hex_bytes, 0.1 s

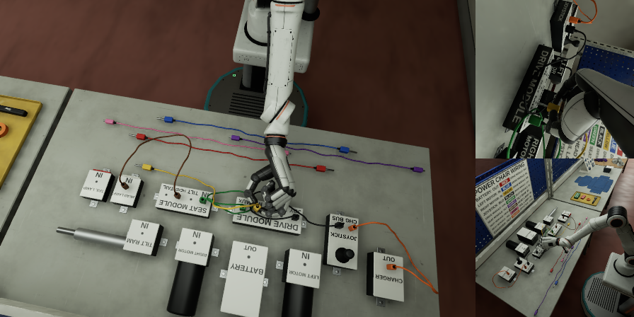R 61 847 182, -63 41 -66, 72 0 -69, 3, tips 25 49 154, 26 82 157, 9 64 89, -14 60 80, -31 59 72. Base. Camera 1790, 1 93 37, 100 -1 0

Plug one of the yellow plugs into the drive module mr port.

8117F87CC8AC7F3865FFF800800800800800800800800800800800800800800800800800800
